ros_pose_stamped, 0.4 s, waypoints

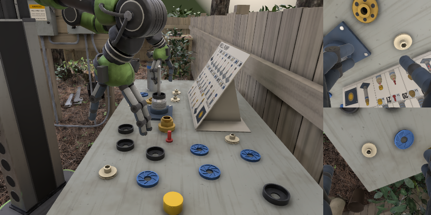R 600 -221 145, 0 0 -100, 100 0 0, 126, tips 0 -75 146, 12 74 147, -12 74 147. L 489 288 111, 15 -11 -98, 32 95 -6, 66, tips 0 42 146, 12 -41 147, -12 -41 147. Base. Camera 887 -604 365, -39 84 -37, 91 42 1
right_pose: {position: {x: 0.5996, y: -0.2207, z: 0.1452}, orientation: {x: -0.707, y: -0.707, z: 0.001, w: 0.001}}
right_gripper: {position: 0.1261}
right_thumb: {thumb_x: 0.0000, thumb_y: -0.0748, thumb_z: 0.1456}
right_index: {index_x: 0.0115, index_y: 0.0736, index_z: 0.1467}
right_middle: {middle_x: -0.0115, middle_y: 0.0736, middle_z: 0.1467}
left_pose: {position: {x: 0.4891, y: 0.2883, z: 0.1114}, orientation: {x: 0.157, y: 0.983, z: -0.043, w: 0.083}}
left_gripper: {position: 0.0659}
left_thumb: {thumb_x: 0.0000, thumb_y: 0.0419, thumb_z: 0.1458}
left_index: {index_x: 0.0115, index_y: -0.0413, index_z: 0.1468}
left_middle: {middle_x: -0.0115, middle_y: -0.0408, middle_z: 0.1466}
base: {forward: 0.0000, left: 0.0000, turn_left: 0.000}

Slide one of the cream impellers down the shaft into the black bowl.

right_pose: {position: {x: 0.5999, y: -0.2205, z: 0.1451}, orientation: {x: -0.707, y: -0.707, z: 0.000, w: 0.000}}
left_pose: {position: {x: 0.4940, y: 0.4418, z: 0.0626}, orientation: {x: 0.294, y: 0.956, z: -0.001, w: 0.000}}
left_gripper: {position: 0.0649}
left_thumb: {thumb_x: 0.0000, thumb_y: 0.0421, thumb_z: 0.1458}
left_index: {index_x: 0.0115, index_y: -0.0403, index_z: 0.1468}
left_middle: {middle_x: -0.0115, middle_y: -0.0398, middle_z: 0.1466}
